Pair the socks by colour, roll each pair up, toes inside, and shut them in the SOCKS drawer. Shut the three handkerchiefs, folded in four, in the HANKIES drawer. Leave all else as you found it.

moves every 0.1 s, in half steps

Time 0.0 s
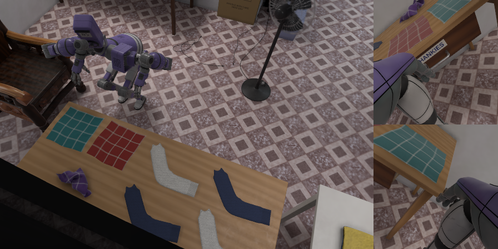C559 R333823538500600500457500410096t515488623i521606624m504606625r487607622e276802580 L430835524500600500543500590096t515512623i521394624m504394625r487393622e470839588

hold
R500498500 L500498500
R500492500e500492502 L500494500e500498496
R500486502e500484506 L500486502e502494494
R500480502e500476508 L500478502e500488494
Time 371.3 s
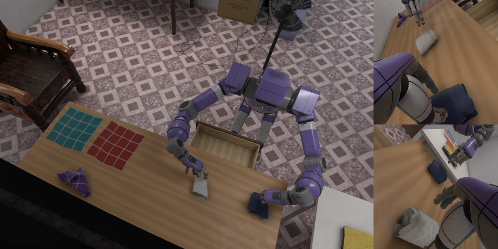C559 R522818366504594467594485470089t515495625i524599626m506599625r490540566e511796454 L611818334500600500597500476017t515476624i515431625m507456574r490460566e676802374

Lt500506501i501492502m499500508
Lt500519502i503480502m498494527
Lt500530500i506472500m497469545
Lt500529497i506476498m498447540
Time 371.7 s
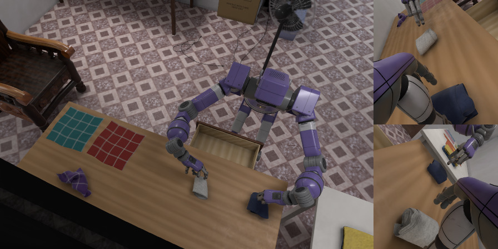C559 R522818366504594467594485470089t515495625i524599626m506599625r490540566e511796454 L611818333500600500597500476062t515500626i519405627m503439614r490460566e676802374

Li506484497m501448522
Lm504470504
Lm503486499
Lm501494499
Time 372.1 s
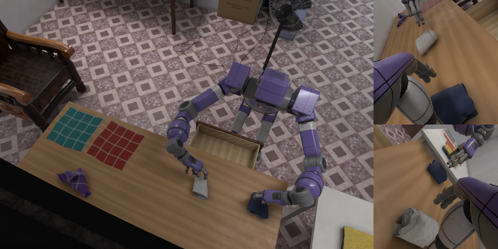C559 R522818366504594467594485470089t515495625i524599626m506599625r490540566e511796454 L611818333500600500597500476096t515512623i524394624m506395625r490460566e676802374

hold
hold
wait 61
R508504489504496503500t500496500i500503500m500504500 L494504501500502500500
R516508477507492505500 L487508500500504500500
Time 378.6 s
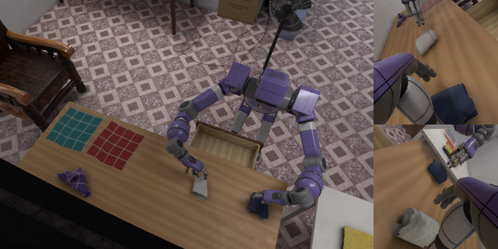C559 R522819365504595468595486471091t515494624i524600626m506600625r490540566e512796452 L611819334500600500597500476096t515512623i524394624m506394625r490460566e676802374

R524514466510488506500 L481516498500504500500
R528522462513484509500 L477524498500506500500
R527528463517482512500 L478532500500508500500
R521534470517482512500 L484536499498508501500
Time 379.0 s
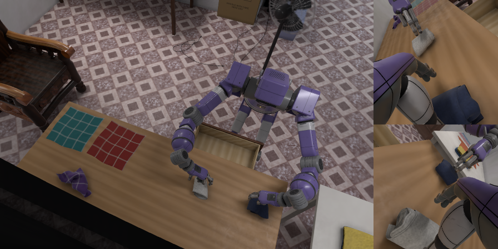C559 R528824358501597478598495482096t515491624i524602626m506602625r490540566e519791439 L606823333500600501596500471096t515512623i524394624m506394625r490460566e672803374

R512540483511488508500 L491542500498506501500
R504546494504494505500 L496546502
R499550498 L498548501
R499548498501500502500 L500546500
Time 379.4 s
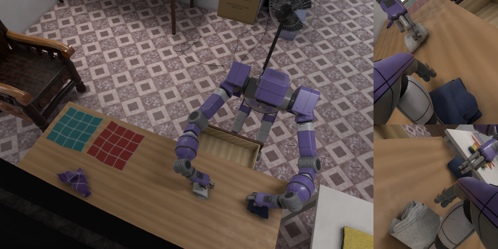C559 R529833356498598483599499488096t515491624i524602626m506602625r490540566e525791433 L605833333500600500595500469096t515512623i524394624m506394625r490460566e671807376

R500540500 L502540499
R500530500 L502530499
R500516500 L500514500
R500504500
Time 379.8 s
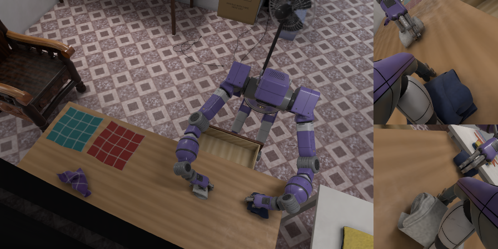C559 R529840356498599483599500487096t515491624i524602626m506602625r490540566e526794432 L605840333500600500595500469096t515512623i524394624m506394625r490460566e672809377

L501500502
hold
R500500500 L500500500
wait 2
Rt500505501i500499500m500497500 Lt500492501i500503501m500504500
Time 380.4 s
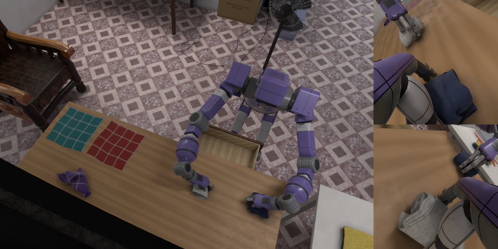C559 R529840356498599483599500487096t515491624i524602626m506602625r490540566e526794432 L605840333500600500595500469096t515512623i524394624m506394625r490460566e672809377

Rt500511501i500493500m500491500 Lt500486501i500509501m500509500
Rt500513500i500490500m500488500 Lt500484501i500511501m500512500
Rt500510499i500490499m500488500 Lt500486500i500511500m500512500
Rt500509499i500490499m500488500 Lt500486500i500510499m500512500
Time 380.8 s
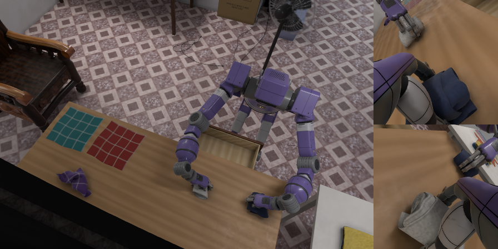C559 R529840356498599483599500487071t515505624i524591626m506590625r490540566e526794432 L605840333500600500595500469073t515495624i524407626m506406625r490460566e672809377

Rt500512500i500489500m500488500 Lt500486500i500511500m500512500
Rt500514500i500487500m500488500 Lt500486500i500512500m500512500
Rt500511500i500488500m500488500 Lt500489500i500512500m500512500
Rt500509500i500488500m500488500 Lt500491500i500512500m500512500
